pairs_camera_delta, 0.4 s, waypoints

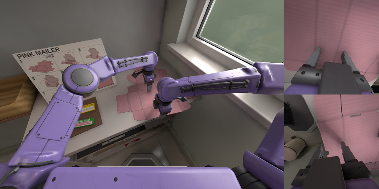R 98 94 534, -1 56 83, -24 -81 54, 60. L 37 -56 664, 0 62 78, 24 76 -60, 70. Base. Head 0 52. Camera 500, 0 -62 -78

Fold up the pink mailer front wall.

R: position x=-2 y=-2 z=+14 rotation rx=-0.4 ry=-0.1 rz=+0.6 | L: position x=+0 y=+5 z=+5 rotation rx=-0.2 ry=+0.3 rz=+0.2 grip=+1 | base forward=+0 left=+0 turn_left=+0.0
